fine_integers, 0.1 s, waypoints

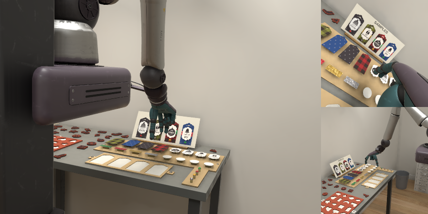R 554 -1 105, 1 0 -100, 100 1 1, 96, tips 15 -11 123, 24 104 124, 6 105 125, -10 40 66, -21 39 60. Base. Camera -393 -373 348, 92 36 -15, 37 -93 6
55409,-103,10504,22049,22276,144,9600,1503,-1116,12303,2413,10449,12431,604,10490,12528,-1015,4018,6595,-2122,3897,6013,0,0,0

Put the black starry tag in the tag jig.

64508,6768,6504,22226,22225,-15,9600,1492,-1200,12307,2419,10453,12429,606,10531,12533,-1063,4055,6686,-2091,3897,5993,34,34,0
